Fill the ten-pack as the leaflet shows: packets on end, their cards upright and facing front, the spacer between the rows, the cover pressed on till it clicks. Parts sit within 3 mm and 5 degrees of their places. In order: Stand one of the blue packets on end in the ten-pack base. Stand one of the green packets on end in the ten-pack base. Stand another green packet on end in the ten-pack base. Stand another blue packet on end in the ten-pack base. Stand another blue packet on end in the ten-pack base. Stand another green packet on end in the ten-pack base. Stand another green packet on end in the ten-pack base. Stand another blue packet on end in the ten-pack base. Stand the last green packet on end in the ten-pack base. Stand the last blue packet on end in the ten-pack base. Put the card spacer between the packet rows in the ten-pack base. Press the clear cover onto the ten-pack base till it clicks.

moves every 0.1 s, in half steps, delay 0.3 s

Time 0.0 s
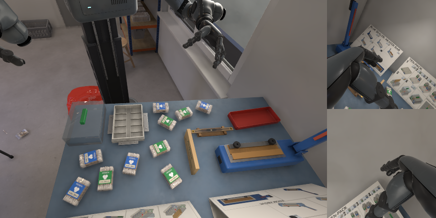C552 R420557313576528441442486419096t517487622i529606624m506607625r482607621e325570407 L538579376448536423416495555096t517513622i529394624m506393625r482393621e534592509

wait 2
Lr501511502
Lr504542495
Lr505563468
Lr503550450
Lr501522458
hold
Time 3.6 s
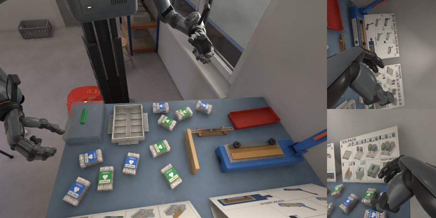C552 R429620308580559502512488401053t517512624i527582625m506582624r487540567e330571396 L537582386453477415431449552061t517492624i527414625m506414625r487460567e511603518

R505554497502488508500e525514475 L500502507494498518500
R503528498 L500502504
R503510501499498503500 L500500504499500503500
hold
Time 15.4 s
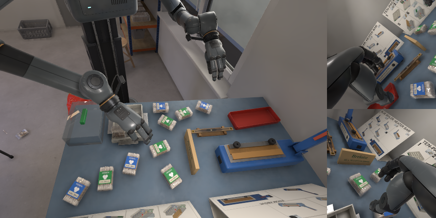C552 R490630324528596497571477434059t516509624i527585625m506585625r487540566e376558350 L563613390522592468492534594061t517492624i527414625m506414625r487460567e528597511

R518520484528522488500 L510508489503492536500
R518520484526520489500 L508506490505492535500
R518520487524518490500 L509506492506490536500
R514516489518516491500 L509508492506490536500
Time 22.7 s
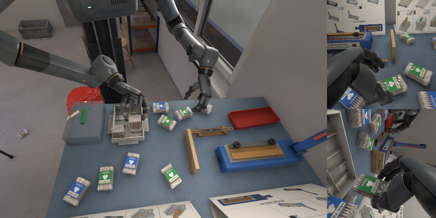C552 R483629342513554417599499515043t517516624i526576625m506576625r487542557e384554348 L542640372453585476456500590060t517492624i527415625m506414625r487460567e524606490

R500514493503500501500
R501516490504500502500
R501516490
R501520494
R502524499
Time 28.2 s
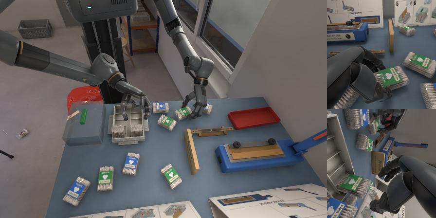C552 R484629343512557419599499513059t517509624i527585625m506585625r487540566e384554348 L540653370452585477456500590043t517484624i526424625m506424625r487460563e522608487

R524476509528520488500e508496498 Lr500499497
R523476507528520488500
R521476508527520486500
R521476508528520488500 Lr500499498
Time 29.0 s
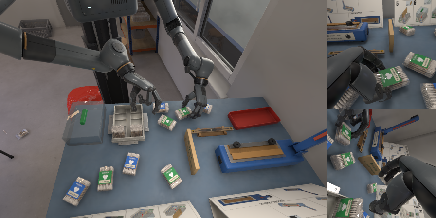C552 R493620347505584446596482480062t517508624i527586625m506586625r487540566e388553347 L541653371452585477456500590043t517484623i526424625m506424625r487458556e522608487

R521476508528520488500e511494498
R522476505527520486500e509498499 L501492502
R520478506528520488500 L504482502
R520478506528520488500 L507470503
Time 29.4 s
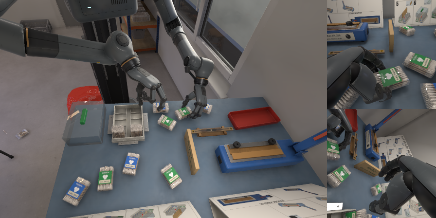C552 R497615349506592462591479463062t517508624i527586625m506586625r487540566e389552347 L541653371452585477456500590043t517484623i526424625m506424625r486458556e522608487

R520478506527520486500 L506456501499500503500
R520478506527520486500 L500446500497500507500
R519478507528520488500 L491440496495498510500
R519478507528520488500 L479438492490494518500t502483497r500499500
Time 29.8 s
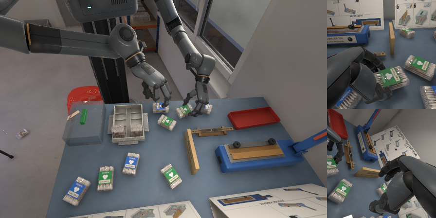C552 R503610351512598483580481443062t517508624i527586625m506586625r487540566e391553347 L542647371452584477456500590043t516484623i526424625m506424625r486458556e523607488

R520478506527520486500 L468434487487492524500
R520480506527520486500 L460434485486492527500
R519480507528520488500e507502500 L459434483483492527500
R517482508526518489500 L462440484483492527500
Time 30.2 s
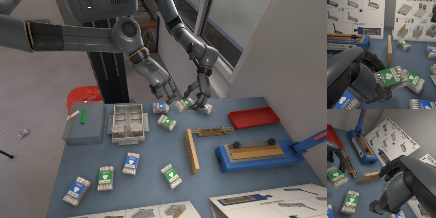C552 R507606353519598500570486430062t517508624i527586625m506586625r487540566e392554347 L538635369444578470453500588043t517484623i526424625m506424625r486457556e523607489

R516482507522516489500 L467446485487494524500
R512488504516512492500 L475460490490496518500
R508492502510508494500 L484476493493496511500
R504496502505504497500 L492488498
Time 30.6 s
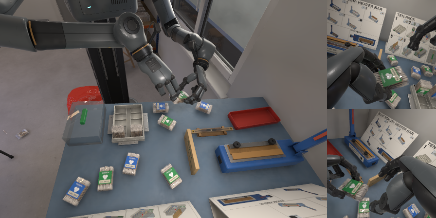C552 R511602355529594516558496419062t517508624i527586625m506586625r487540566e394555347 L529620365432561458448500585043t517484623i526424625m506424625r486457556e518609489

L497496499
hold
R500500500
R500502500
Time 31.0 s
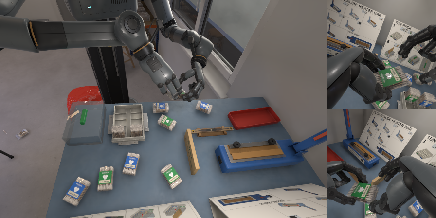C552 R513600356533592521554500416062t517508624i527586625m506586625r487540566e394556347 L526615364429554455446500584043t517484623i526424625m506424625r486457556e515611488

R501508502501500497500
R503516505501498497500
R505524509501498497500
R508530509t500502500i500498500m500497500
R510532508501500497500t500504500i500499500m500498500
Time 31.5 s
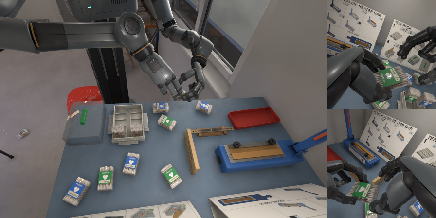C552 R513601356534592521554500416062t517508624i527586625m506586625r487540566e394557347 L526615364429554455446500584043t517484623i526424625m506424625r486457556e515611488

R511528507t500509500i500497500m500496499r500500499
R508522505t500501500i500500499m500499500r500500501
R505512504t500498500i500499500r500500501
Rm500501500
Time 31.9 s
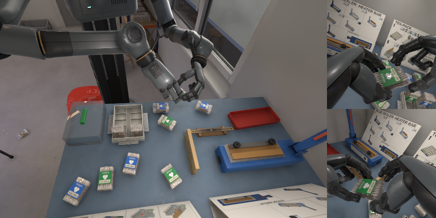C552 R515608358535591522554499416058t517510624i527585625m506584625r487540566e395562348 L526615364429554455446500584043t517484623i526424625m506424625r486457556e515611488

hold
Rt500503500i500497500m500497500
Rt500505500i500495500m500495500
R500500500m500495500
Rt500504500i500495500m500495500 Lt503484498i499509498
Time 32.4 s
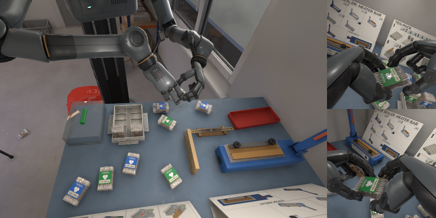C552 R516610359535591522554499416057t517510624i527584625m506583625r487540567e397564349 L526615364429554455446500584043t517484623i526424625m506424625r486457556e515611488

Rt500504500i500495500m500495500
Rt500504500i500499500m500501500
Rt500503500i500499500m500498500r500500499
Rt501509499i500496500m500495499r500500497
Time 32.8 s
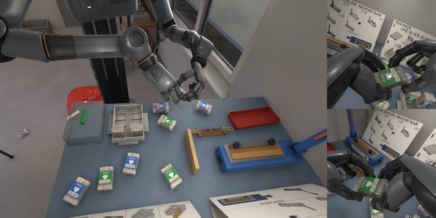C552 R516610359535591522554499416046t517515624i526578625m506578625r487540567e397564349 L526615364429554455446500584043t517485624i526425625m506425625r486457556e515611488

Rt502514498i499492499m500491498
Rt502514498i499492499r500500497
Rt501516497i499490498m500490497r500500497 Lt501487498i500506499m500505499
Rm500490498r500500497 Lt500495500i500502500m500502500
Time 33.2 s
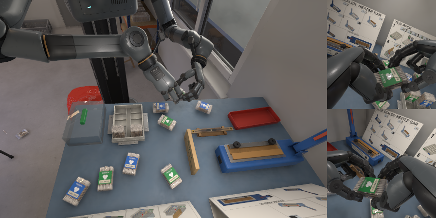C552 R516610359535591522554499416044t517517624i526577625m506577625r487540564e397564349 L526615364429554455446500584043t517485624i526425625m506425625r486457556e515611488

Rr500500497 Lt500501500i500499500m500499500
Rm500491498r500500497 Lt500501500i500499500m500499500
Lt500501500i500498500m500498500
Rt502517497r500501498 Lt500502500i500497500m500497500
Lt501505500i501494500m500493500r500501502
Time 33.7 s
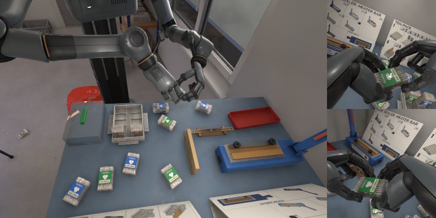C552 R516610359535591522554499416043t516517624i526576625m506576625r487540560e397564349 L526615364429554455446500584046t517487624i526424625m506424625r486457556e515611488

Lt500507500i501492500m500491500r500501505
Rr500501499 Lt500504500r500501505
Lr500501505
L501500502r500501505
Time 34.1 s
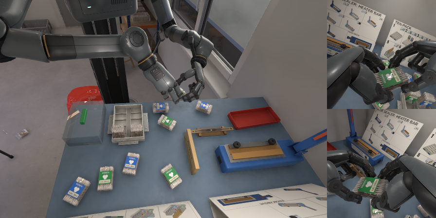C552 R516610359535591522554499416043t517517624i526576625m506576625r487541558e397564349 L526615364429554455446500584054t517490624i527419625m506419625r486457557e515611488

L508496505t500499500r500501504
Re501492497 L516492511r500501503
R496498498 L530488519502502499500
R490494495 L541486524503506498500
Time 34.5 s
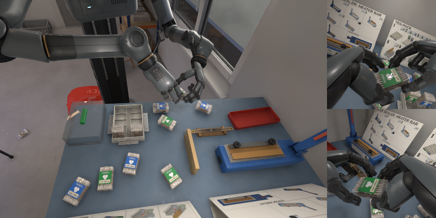C552 R516610359535591522554499416043t517517624i526576625m506576625r487542557e397564349 L527615364429554455446500584062t517493624i527415625m506414625r487459565e516611488

R483494492498498501500 L543486520503512493500t500496500i500502500m500502500
R479496489497496502500 L540490515505518490500t500499500i500501500m500501500
R477498489491490505500 L536496509509526488500
R474504492484486508500 L533502503511532484500i500499500
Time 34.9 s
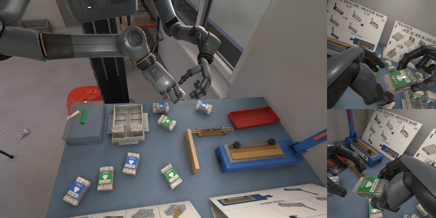C552 R515609358535591522555499416043t517517624i526576625m506576625r487542557e395562349 L533613368429556458449500586061t517492624i527415625m506414625r487460566e519609490

R476510496478482511500 L532504502510534482500
R477516500477478512500 L533508503508532483500
R477516500474476511500 L533512503507532484500
R475516501474476511500 L533516503507534484500
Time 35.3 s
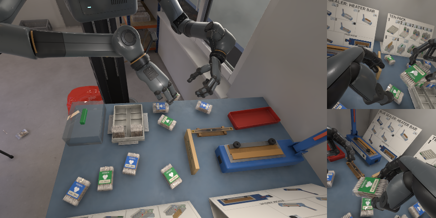C552 R509610356529594516561494421043t517517624i526576625m506576625r487542557e391560348 L541613371429566477467498595059t517491624i527415625m506415625r487460566e531602486

R475516501474476511500 L535522504506536482500
R477516500474476511500e492486498 L535526504504534483500
R474518500475476513500e492484498 L538532505501534483500
R475518501475476513500e490488499 L544536506500534481500
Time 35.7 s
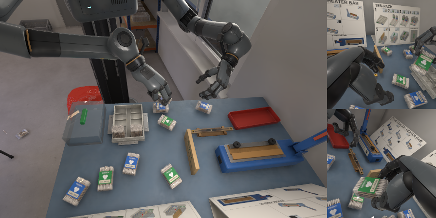C552 R504613356520598501575486436043t517517624i526576625m506576625r487542557e388558348 L549616372434575498492496600060t517491624i527415625m506415625r487460566e539595477

R476518503474476511500e490490499 L546544507496532482500
R475518501474478511500 L547552508493532481500
R475518501477478512500 L546558509491528482500
R475518501475476513500 L543558509488524484500
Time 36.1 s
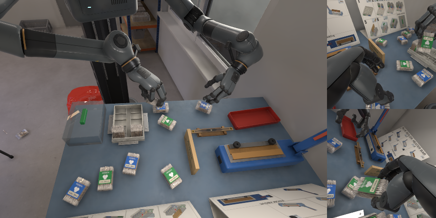C552 R498618355512598484587482455043t517517624i526576625m506576625r487542557e386555348 L559624374446583515518495598060t517491624i527415625m506415625r487460566e544588467

R475518501474476511500 L533546508490516487500
R473518502474476511500 L522530505492510491500
R473520502475476513500 L511514503
R472520501475478513500
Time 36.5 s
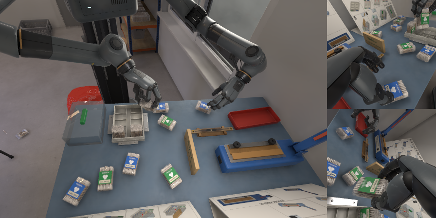C552 R493621355508594467595483474043t517517624i526576625m506576625r487542557e384554348 L569637376459589518537499593060t517491624i527415625m506415625r487460566e545584458

R474518500474478511500 L500500500499500498500
R474518500474476511500
R475518501477478512500
R478516502480482510500e493492500
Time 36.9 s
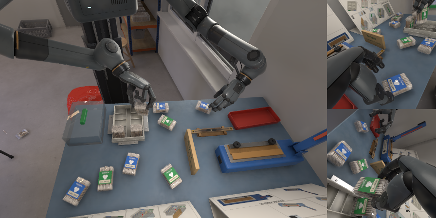C552 R487625354507586450599489495043t517517624i526576625m506576625r487542557e381553348 L571640377462591516540500592060t517491624i527415625m506415625r487460566e544582455

R484512501485486507500
R491508501490490504500
R496504500
R497502499498500501500
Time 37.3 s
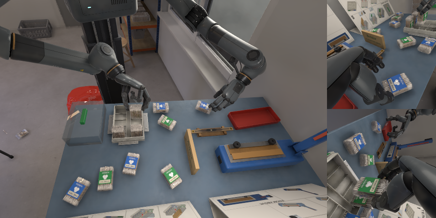C552 R482629354510577437599497512043t517517624i526576625m506576625r487542557e379552348 L571640377463591516540500592060t517491624i527415625m506415625r487460566e544583456

R500500500
hold
hold
hold
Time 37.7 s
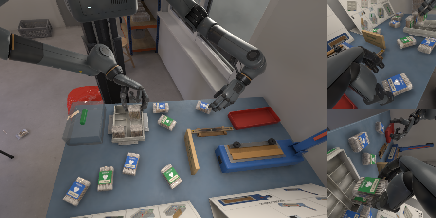C552 R481630354511575435599498514043t517517624i526576625m506576625r487542557e379552348 L571640377463591516540500592060t517491624i527415625m506415625r487460566e544583456

R502506485500498500500
R506514471
R506514471
R504512476499500498500
R502516487
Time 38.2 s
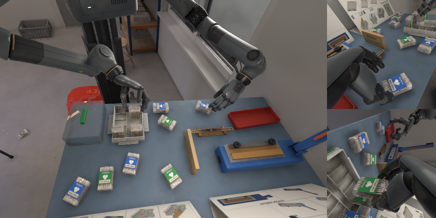C552 R481630353511575435599498515043t517517624i526576625m506576625r487542557e379552348 L571640377462591516540500592060t517491624i527415625m506415625r487460566e544583456

R501522497
R503522501
R504522500
R503520498
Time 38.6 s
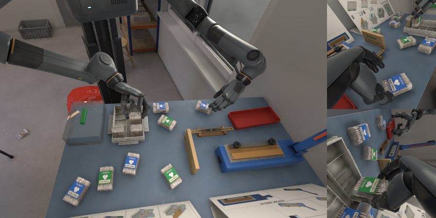C552 R482634348512575435599498515043t517517624i526576625m506576625r487542557e379554349 L571640377462591516540500592060t517491624i527415625m506415625r487460566e544583456

R500516500e509504499
R498514501e507506500
R498512501e503506501
Re503504501
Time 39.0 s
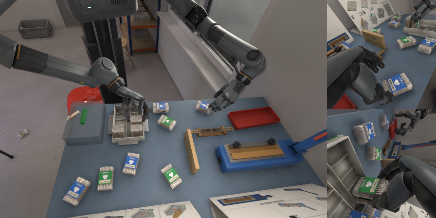C552 R483638347512575434599498515043t517517624i526576625m506576625r487542557e380558349 L571640377463591516540500592060t517491624i527415625m506415625r487460566e544583456

hold
hold
R500500500t500508499i500496500m500496499
Rt499500500i500499500m500499500
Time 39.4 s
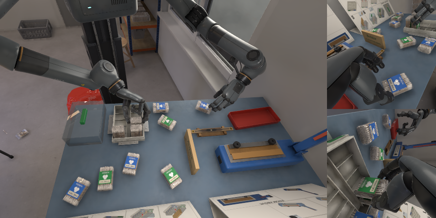C552 R483641347512575434599498515043t517517624i526576625m506576625r487542557e381558349 L571640377462591516540500592060t517491624i527415625m506415625r487460566e544583456

Rt500499500i500501500m500501500
Rt500499500i500502500m500502500
Rt501499500i500503500m500503500
Rt500498500i500503500m500503500
hold
Rt500498500r500499503
R500496500t500499500r500499505 L498504501
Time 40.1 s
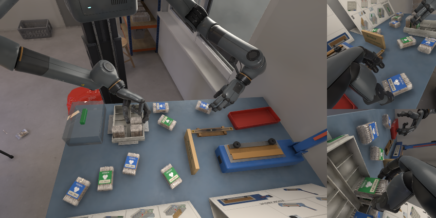C552 R483641347512575434599498515049t517514624i526579625m506579625r487542557e381558349 L571640377462591516540500592060t517491624i527415625m506415625r487460566e544583456

R499492503r500499505 L498514501
R499484506r500499506 L497528502502500499500
R498476508 L496536500
R499468510r500500503 L494540501
R499458510 L495540503
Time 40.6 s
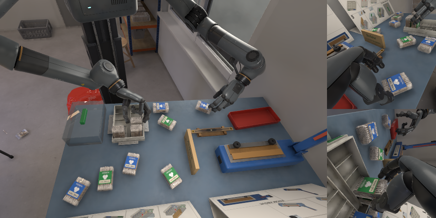C552 R483640348512575434599498515052t516512624i527581625m506581625r487541562e381557349 L571642377463591516540500592060t517491624i527415625m506415625r487460566e544583455

R500458507r500500501 L495532503
R500468507 L497522502
R499482503 L498512501
R500492500
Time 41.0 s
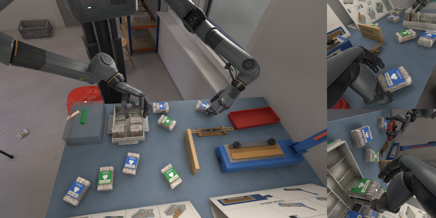C552 R482633350512575434599498515052t516512624i527581625m506581625r487540566e379554349 L570650377463591517540499592060t517491624i527415625m506415625r487460566e542584453

R500498500
hold
Lt500496500i500505500m500505500
hold
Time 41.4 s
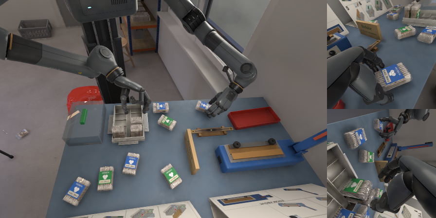C552 R482628350512575434599498515052t516512624i527581625m506581625r487540567e378552348 L569653378463591517540499592060t517491624i527415625m506415625r487460566e541584452

Lt500496500i500505500m500505500
Lt500496500i500505500m500505500
Lt500496500i500505500m500505500
Lt500496500i500505500m500506500
Lt500501500i500501500m500506500
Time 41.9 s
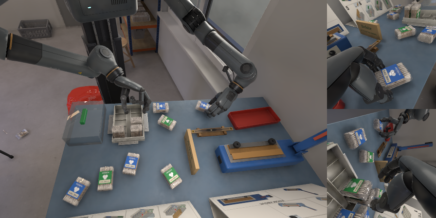C552 R482628350512575434599498515052t516512624i527581625m506581625r487540567e378552348 L569653378463591517540499592051t517488624i527420625m506420625r487460566e541584452

Lt500495499i500502500m500502499
Lt500488498i500504499m500503498r500500497
Lt501482498i499507499m500505498
R499500498502502499500t500496500i500504500m500504500 L500496500t501484498m500507498r500500497
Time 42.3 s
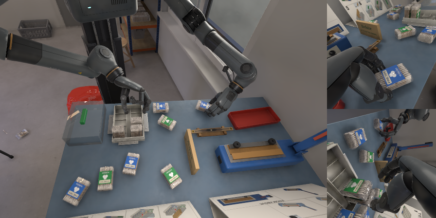C552 R482629350512575434599498515052t516512624i527581625m506581625r487540567e378552348 L569653378463591517540499592045t517487624i526424625m506425625r487460566e541584452

R495498496503504498500 L502486499t501484498i499509499m500509498r500500497
R492496491507510493500 L503472498r500500497
R489494486514518489500 L501458497r500500497
R486492481519522486500e478496506 L490446495495502496500
